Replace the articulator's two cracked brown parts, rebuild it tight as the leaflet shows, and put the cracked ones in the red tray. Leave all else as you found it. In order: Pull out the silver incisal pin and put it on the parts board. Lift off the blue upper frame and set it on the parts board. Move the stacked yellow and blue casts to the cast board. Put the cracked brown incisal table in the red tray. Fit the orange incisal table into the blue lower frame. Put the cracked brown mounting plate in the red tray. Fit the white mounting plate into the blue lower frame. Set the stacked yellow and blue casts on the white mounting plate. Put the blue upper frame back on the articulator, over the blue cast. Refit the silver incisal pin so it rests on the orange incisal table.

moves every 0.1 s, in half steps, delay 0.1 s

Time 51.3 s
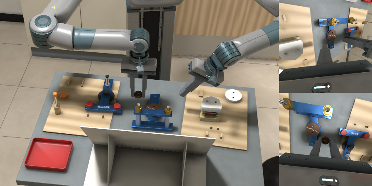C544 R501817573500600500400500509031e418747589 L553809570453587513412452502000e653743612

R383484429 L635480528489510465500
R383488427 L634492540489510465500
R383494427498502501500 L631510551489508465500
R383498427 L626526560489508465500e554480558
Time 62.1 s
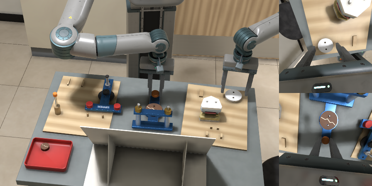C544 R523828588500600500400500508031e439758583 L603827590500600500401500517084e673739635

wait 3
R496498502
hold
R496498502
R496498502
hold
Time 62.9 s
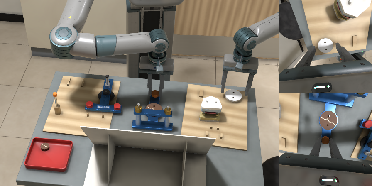C544 R523828587500600500400500508031e438758583 L603827590499600500401500517084e673739635

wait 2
R499502503
R499508503
R499514503
R499518503
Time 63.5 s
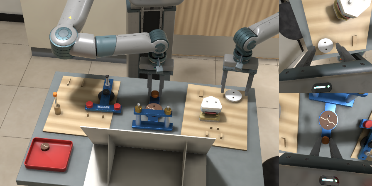C544 R523828588500600500400500508031e438758583 L603827590499600500401500517084e673739635

R498522501
R498526501
R498520501
hold
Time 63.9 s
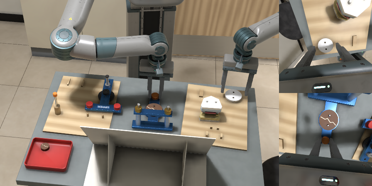C544 R523831588500600500400500508031e438760584 L603827590499600500401500517084e673739635

hold
hold
R498504501
R498496501
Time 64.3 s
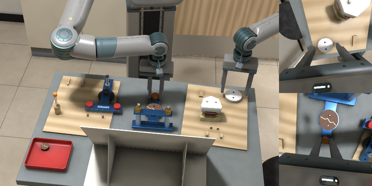C544 R523831588500600500400500508031e439760584 L603827590499600500402500517084e673739635

R498494501
hold
hold
R498494501499500498540
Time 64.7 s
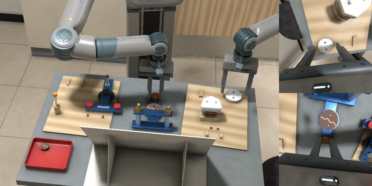C544 R523831588500600500400500508031e439760584 L603827590499600500401500517084e673739635

R498494501499500498540
R498496501500500500536
hold
hold
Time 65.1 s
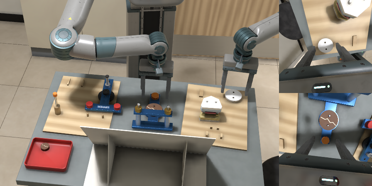C544 R523831587500600500400500508085e438760584 L603827590499600500401500517084e673739635

hold
R496496502
R497484499
R495468491
R496460470
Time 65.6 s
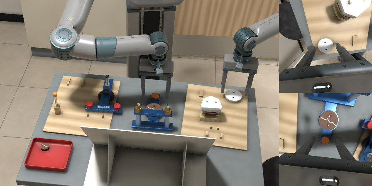C544 R523830587500600500400500508085e438759584 L603827590499600500401500517084e673739635

R494462447
R492478426
R491492415
R491508424
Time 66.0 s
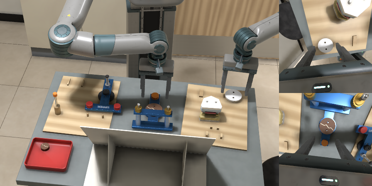C544 R522824578500600500400500508085e437754583 L603827590499600500401500517084e673739635

R492518444
R494518470
hold
hold
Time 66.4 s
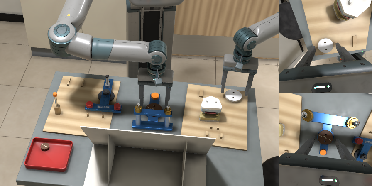C544 R521827569500600501400500508085e438755583 L603827590499600500402500517084e673739635

hold
R499508503
R499516503
R499522503
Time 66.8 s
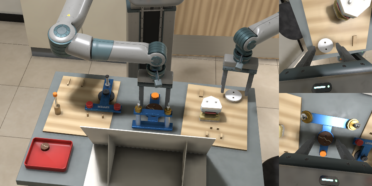C544 R521828569500600500400500508085e438756583 L603827590499600500401500517084e673739635

R498522501
hold
hold
hold
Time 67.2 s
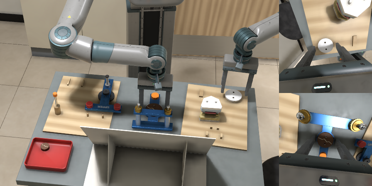C544 R521831569500600500400500508085e438757583 L603827590499600500401500517084e673739635

R499500503
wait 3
R498498501499500498460
R498498501499500498460
R496498502499500498460
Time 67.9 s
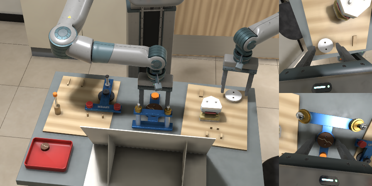C544 R521831569500600500400500508083e438757583 L603827590499600500401500517084e673739635

R496498502500500500490
R498494501500500500490
R499476503500500500490
R495454503
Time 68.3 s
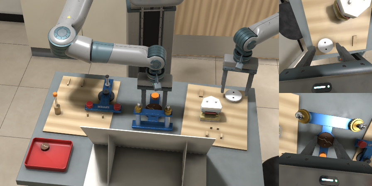C544 R521831569500600500400500508065e437757583 L603827590499600500401500517084e673739635

R475434508500502500500
R449426514
R415436523500504500500
R390456531
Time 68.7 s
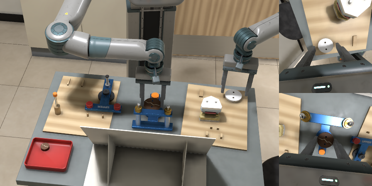C544 R518823569500600500400500509065e434752583 L603827590499600500401499517084e673739635

R374478530501504502500
R370492523501504502500
R373502497501506502500
R376506471
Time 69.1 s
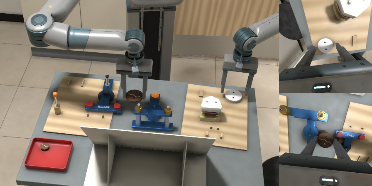C544 R499817574500600499401500511065e416749590 L603827590499600500402500517084e673739635

R381506446500506500500
R386506430500506500500
R392506418500506500500
R398508413498506501500e467486523
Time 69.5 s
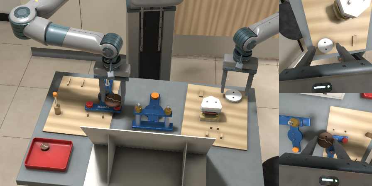C544 R477819565501600500401501514065e398747601 L603827590499600500401500517084e673739635

R400506409498506501500
R403506406498506501500
R407506404498506501500
R408506403498506501500
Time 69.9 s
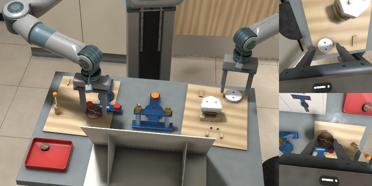C544 R462820551501600500402501517065e395745603 L603827590500600500401500517084e673739635

R409506400498506501500
R411506399
R413506398498504501500
R415506397496504502500
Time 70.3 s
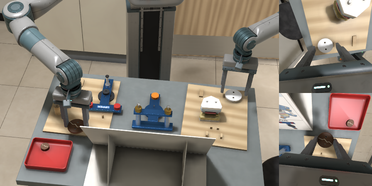C544 R445821532501600501402501521065e397746601 L603827590500600500401500517084e673739635

R417506398496506502500
R423508405
R436516422
R453522443497502504500
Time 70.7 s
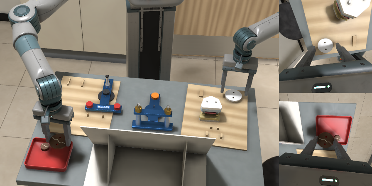C544 R431823515501600501403501523065e406746595 L603827590500600500401500517084e673739635

R475520468
hold
R498502496
hold
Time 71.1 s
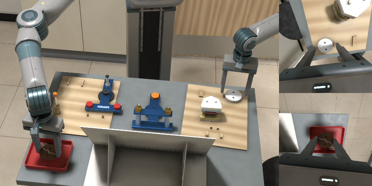C544 R427826509500600500403500524065e410747593 L603827590500600500401500517084e673739635

hold
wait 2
R502498504
R504498503
hold
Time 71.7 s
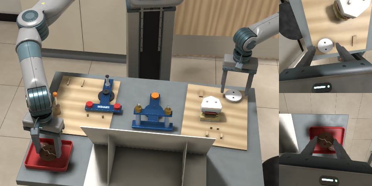C544 R427826509500600500403500524065e410747593 L603827590500600500401500517084e673739635

hold
R502508504
R502518504
R502530504
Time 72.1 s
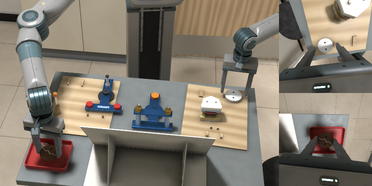C544 R427827509500600500403500524065e411748593 L603827590500600500401500517084e673739635

R501532502
R499532503
R499528503
R499520503
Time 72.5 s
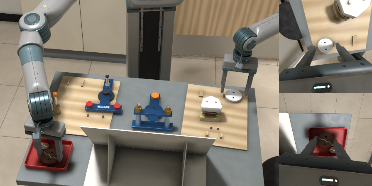C544 R427832509500600500403500524065e412750592 L603827590500600500401500517084e673739635

hold
hold
hold
L501508502
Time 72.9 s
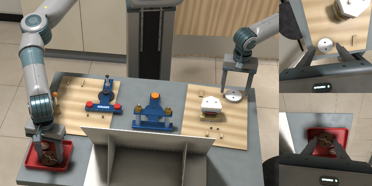C544 R427834509500600500403500524065e412752592 L603827590500600500401500517084e673739635

L501518502
R501500502499500498500 L501524502
L501522502
L499514503
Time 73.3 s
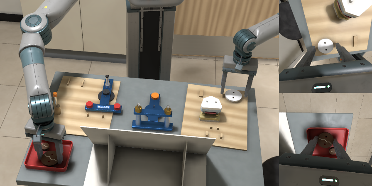C544 R427834509500600500403500524065e412752592 L603830590500600500402500517084e673741635

hold
hold
hold
R499500503500500500516 L500500500500500500460
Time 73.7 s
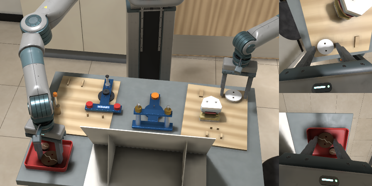C544 R427834509500600500403500524065e412752592 L603831590500600500402500517084e673742635

L500500500500500500460
L500498500500500500460
L501498502500500500490
R502494504 L499494503500500500490
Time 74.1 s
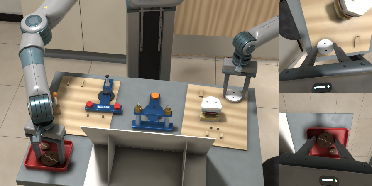C544 R427835509500600500403500524081e413752592 L603831590500600500402500517064e673742635

R502474504 L495476503500500500490
R503448505 L483456502
R513424522 L452446502
R529418548500498500500 L414448503500498500500
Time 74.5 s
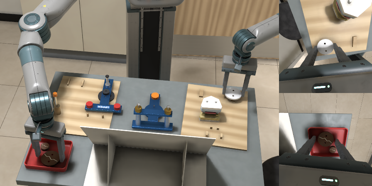C544 R427830509500600500403500524081e411750593 L602827590499600500401499517064e673740635

R549432579500496500500 L382462501e424488406
R561454604502494499500 L366476500501496497500
R571476619502492499500 L357486496500496500500
R578490624501492497500 L357492492500496500500
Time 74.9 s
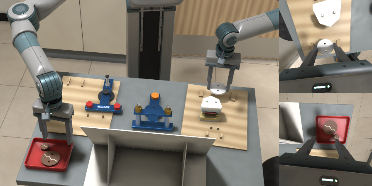C544 R437819524499600499402500521081e398744601 L580821590501600500401501515064e659738617

R582498627501492497500 L357492483501496502500
R582500627502492499500 L359492475499496503500
R580502628504490498500 L361492465499496503500e370506420
R580502628504490498500 L364494457498496501500e370504429
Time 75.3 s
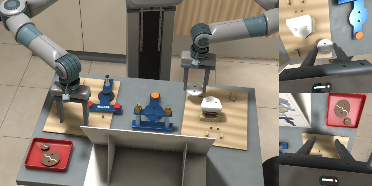C544 R450819545500600498401500517081e391745607 L556820586500600500401500513064e639740602

R580502628504490498500 L368492448498496501500e367502437
R582502627502492499500 L370494442498496501500e367502446
R581504625502492499500 L377502439498496501500
R578506620502494499500 L386512439498496501500
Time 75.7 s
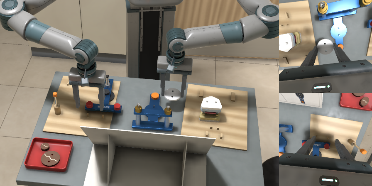C544 R461820563500600499401500512081e390746609 L537820578501600501401501511064e622740594

R565514602e516514487 L412530450
R550522578502496499500 L440540465
R531518547 L469536482
R519510524
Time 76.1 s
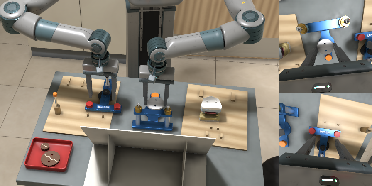C544 R471822578500600499400500509081e391748607 L522825569501600501400501509064e604743589

hold
hold
hold
hold
hold
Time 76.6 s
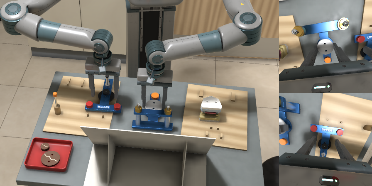C544 R472823580500600499400500509081e392749607 L521826569500600500400500509064e602745589

L504498503
hold
hold
L504498503500498500500
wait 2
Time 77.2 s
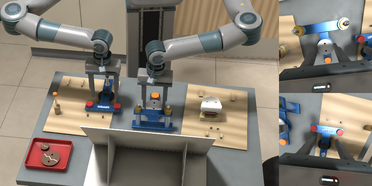C544 R472823580500600499400501509081e392749607 L521826569500600500400500509064e602745589

hold
L501508502
L501518502498502501500
L501526502
L501526502
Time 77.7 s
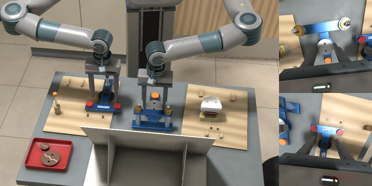C544 R472823580500600499400501509081e392749607 L521828569500600500400500509064e602745589

L504518503
hold
hold
hold
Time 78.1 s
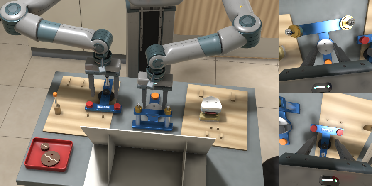C544 R472823580500600499400501509081e392749607 L521831569500600499400500509064e602748590

R501498502500500500480 L501500502500500500539
hold
L501498502
hold
